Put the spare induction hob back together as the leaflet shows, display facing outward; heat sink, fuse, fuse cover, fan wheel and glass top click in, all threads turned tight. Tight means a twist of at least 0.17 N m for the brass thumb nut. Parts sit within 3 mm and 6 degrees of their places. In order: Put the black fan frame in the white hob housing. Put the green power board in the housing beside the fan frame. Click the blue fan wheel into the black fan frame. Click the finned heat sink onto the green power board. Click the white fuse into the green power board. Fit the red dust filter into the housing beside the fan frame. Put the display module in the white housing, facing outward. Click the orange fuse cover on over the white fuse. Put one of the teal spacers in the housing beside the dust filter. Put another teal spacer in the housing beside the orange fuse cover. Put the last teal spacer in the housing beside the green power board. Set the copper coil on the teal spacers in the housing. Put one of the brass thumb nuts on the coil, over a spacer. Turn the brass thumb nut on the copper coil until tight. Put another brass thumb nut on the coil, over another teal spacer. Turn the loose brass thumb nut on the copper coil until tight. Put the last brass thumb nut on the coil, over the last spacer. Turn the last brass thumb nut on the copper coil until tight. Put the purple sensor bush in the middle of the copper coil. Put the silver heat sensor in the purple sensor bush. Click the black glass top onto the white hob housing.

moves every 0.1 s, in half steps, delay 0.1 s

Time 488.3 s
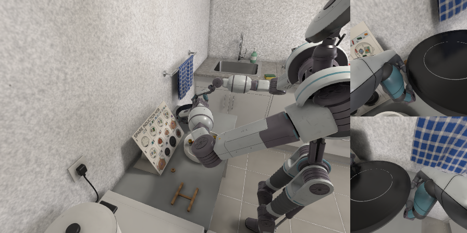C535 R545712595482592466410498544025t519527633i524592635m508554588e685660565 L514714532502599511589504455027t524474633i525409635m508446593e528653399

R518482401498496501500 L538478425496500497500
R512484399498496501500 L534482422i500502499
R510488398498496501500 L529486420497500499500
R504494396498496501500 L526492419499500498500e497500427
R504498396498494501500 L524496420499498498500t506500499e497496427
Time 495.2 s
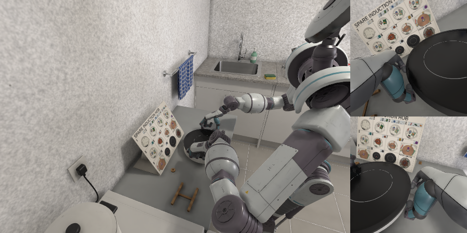C535 R553719517486592463407501538025t519528632i524592635m509554589e700679540 L527720450503600508592501461026t524474633i525409635m508446593e537649320

Ri500499500 Li501503499
R496500486t505498501 L507496510t506501499i501501499
R498500490t505497501i500500499m500500502 L506496508t506502499
R499500494t506496501i500501500m500500503 L504496505500502500500i501500500
R503498496 L503496501t505501500i501500500
R504498500501500502500t506496501 L502496499t504501500i500499500
R504500503t506497502 L501496497
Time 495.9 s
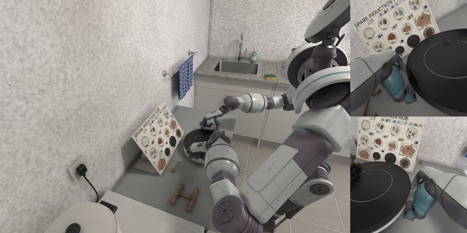C535 R553719517486592462407501537027t520526632i524592635m509554593e700678540 L526720450503600509592501460028t526476633i525409635m508446593e538649319

R503500505t505498501 L499496494t502501500i500499500
R503500505 L498496492i500499500
R503498505 L497496493t499500500
R503496505t499501500 L497496493t497500500
R501490506t498501500 L497490495t496500500
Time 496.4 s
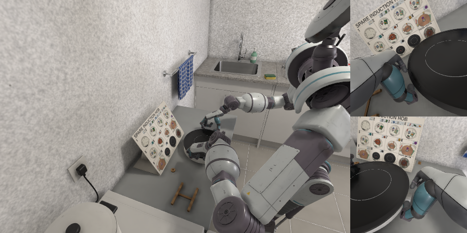C535 R554719518485591463407500537031t527522634i524593635m509554593e702678541 L526719449503600508592501460030t528477633i525408635m508446593e538648318

R500484504 L498484496
R499476503 L500476500
R500472500 L501472502
R498472496 L501472506
R496476491 L502476510e487492510
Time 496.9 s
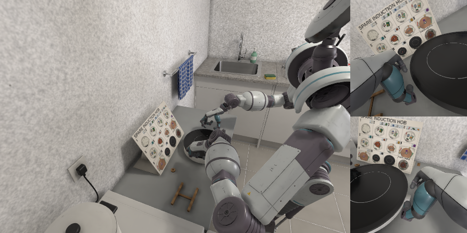C535 R554714519485591463407500537030t525523634i524593635m509554593e701676542 L526715448503600508592501460030t524477633i525408635m508446593e537647317

R492482482 L507484519e487498519
R488490475 L510490526
R486496471 L512498530
R489502472 L512504530
R491508476 L511508524
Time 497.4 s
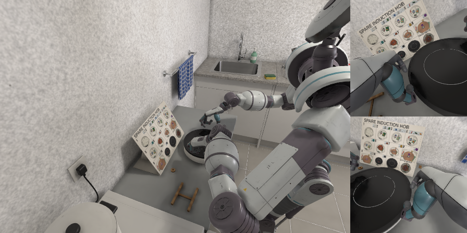C535 R552710514485592463407500537030t525523634i524593635m509554593e698679541 L528711453503600508592501460030t524477633i525408635m508446593e535648322

R493512481 L508512516
R495512489 L504512509
R498510496 L503512505
R500506500
hold
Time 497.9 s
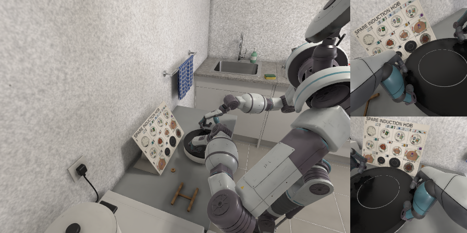C535 R550713510485592463407500537030t525523634i524593635m509554593e696681538 L530714457503600508592501460030t524477633i525408635m508446593e535651326

hold
hold
R500502500 L499502498
R500506500 L499506498
R500510500 L500510500
R500510500 L500510500
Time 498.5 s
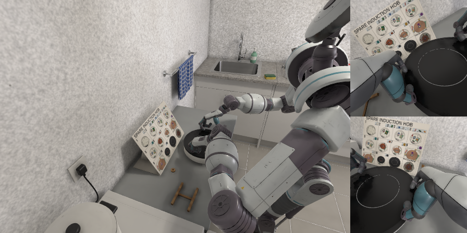C535 R550714510485592463407500537030t525523634i524593635m509554593e697682538 L530715457503600508592501460030t524477633i525408635m508446593e535651326

R500510500 L500510500
R500510500 L500510500
R502512499t499500500 L500512500
R502516499 L500512500i499499501
R500518500 L500516500t500499501e498500501
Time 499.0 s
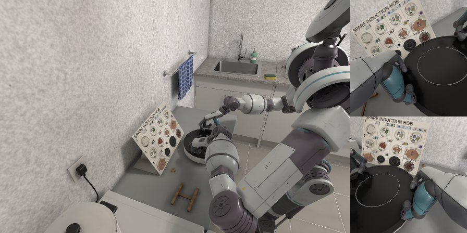C535 R550715510484591463407500537029t525524633i525593635m509554593e697682537 L530716457503600508592501460030t524477632i525408634m508446593e536652326

R500520500 L498518501
R500524500 L497520499
R498502501t498499501 L498502501500500500500t500501502
hold
Ri499500502
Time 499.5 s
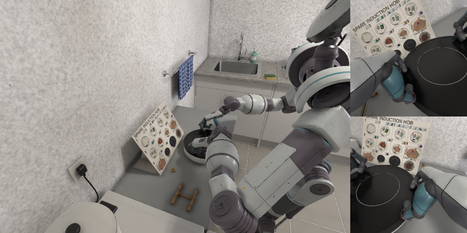C535 R551716510485592463407500537029t525525632i525593634m509554593e697682537 L530717457503600509592501460028t524475633i524407634m508446593e536652326

Rt498500501 Li499499502
hold
hold
R500484500t498499503i499503503 L498484501497500499500t500503503i499498502
R500460500t497494509i497506508 L500460500t501508509i498494508
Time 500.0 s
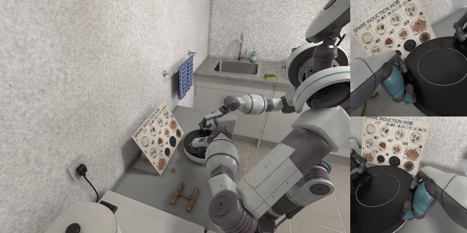C535 R551715510485592463407500538029t524524634i524592635m509554593e697682537 L530716457503600509592501460029t524476634i524408636m508446593e536652326

R498424501t495491513i497507512 L498426501t497509513i497493512e481470502
R498406501t499491514i498509515 L500406500t497507513i498491514e477460502
R500402500t501494510i499508510 L501400502t500507510i500496509e474460506
R500414500t503493506i500509505 L503414501t502508506i500491505e477468507
R500438500t503490502i500509501 L501438502t502509502i500490502e481478507
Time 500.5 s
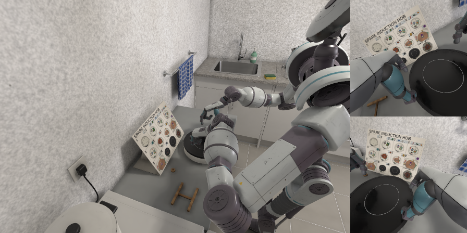C535 R551695510484592463407500538048t521511652i521606654m509554593e693679543 L530696457503600509592501460048t522489652i522396653m508446593e531645327

R498458501t503490500i500508500 L501460502t499509501i500490501e487486506
R500482500t501493500 L500482500i500495500
R500492500t498497500 L500492500
Lt499501500
hold
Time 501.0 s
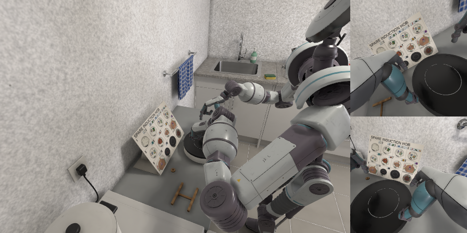C535 R550687510485592463407500537064t523501653i521615654m509554593e690677546 L529688457503600508592501460064t522500654i521384655m508446593e529641328

Rt499500500
hold
hold
hold
hold
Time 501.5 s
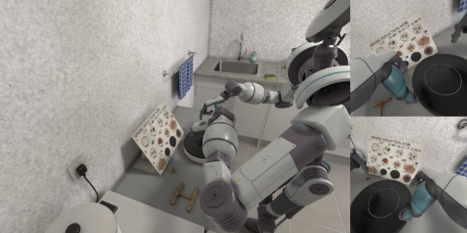C535 R550687510485592463407500537064t521500653i521615654m509554593e690677546 L529688457503600508592501460064t521500654i521384655m508446593e529641328

hold
hold
hold
hold
hold
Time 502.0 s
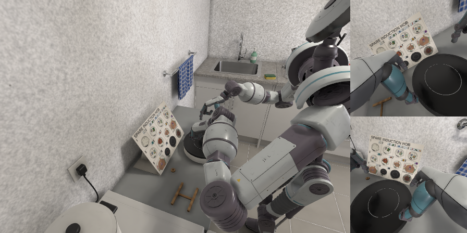C535 R550687510485592463407500537064t521500653i521615654m509554593e690677546 L529688457503600508592501460064t521500654i521384655m508446593e529641328

done
